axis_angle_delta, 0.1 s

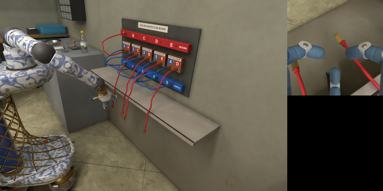R 496 -236 689, 41 38 -83, 61 56 56, 36, tips 0 -26 133, 22 13 133, -23 13 132. Base. Camera 14 -1224 1314, 56 69 -46, 79 -61 4

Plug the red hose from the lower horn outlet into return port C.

position: 0.8 0.6 -1.0; rotation: 0.15 0.99 0.00 1.0; gripper: 3.6; thumb: 0.0 0.0 0.0; index: -0.1 0.0 -0.1; middle: 0.0 0.0 0.0
base: 0.0 0.0 0.0
